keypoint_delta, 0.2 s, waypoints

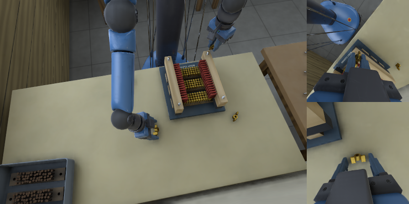R -8 772 192, 47 88 5, 9 0 -100, 64. L 258 640 536, 0 100 0, 63 0 -77, 18. Base. Camera 789, -1 92 39, 100 1 0

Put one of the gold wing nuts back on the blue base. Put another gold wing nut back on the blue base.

R500500500503501462496500537 L500500500489499513511499486 B500500500
